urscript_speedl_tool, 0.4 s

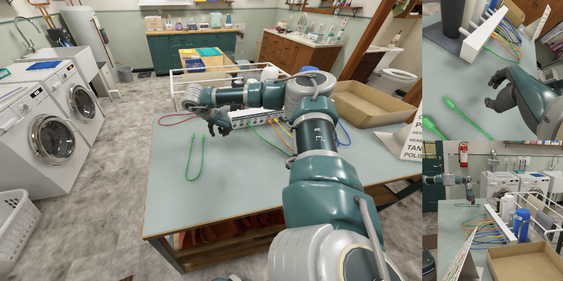R 31 444 520, -5 100 7, 97 3 23, 30, tips 15 24 124, 24 69 125, 6 69 125, -10 41 66, -21 39 59. Base. Head -36 43. Camera 1381, 0 68 73, 100 0 0

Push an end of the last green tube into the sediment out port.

speedl(in_tool([0.088, -0.132, 0.043, -0.11, -0.03, 0.58]), a=5)
rq_move(175)
set_thumb([0.000, 0.000, 0.000])
set_index([0.000, 0.000, 0.000])
set_middle([0.000, 0.000, 0.000])
set_ring([0.000, 0.000, 0.000])
set_little([0.000, 0.000, 0.000])
set_base([0.000, 0.000, 0.003])
set_head([0.00, 0.00])
